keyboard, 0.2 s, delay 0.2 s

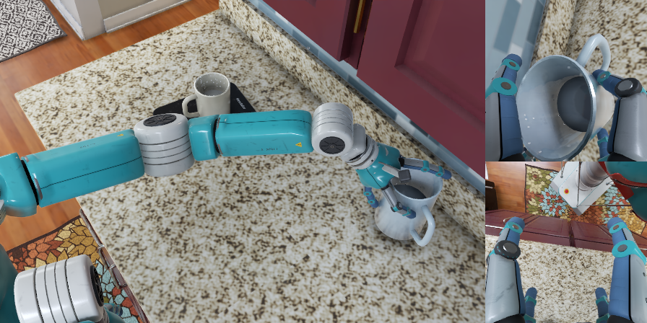R -180 685 208, 0 100 0, 2 0 100, 126, tips 0 -73 123, 72 0 123, 0 72 123, -72 0 123. L 301 779 551, 73 67 -10, -14 1 -99, 88, tips 0 51 123, 75 0 122, 0 -50 123, -76 0 121. Camera 898, -1 78 62, 100 1 0

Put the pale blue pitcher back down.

L> d1 f5 x15
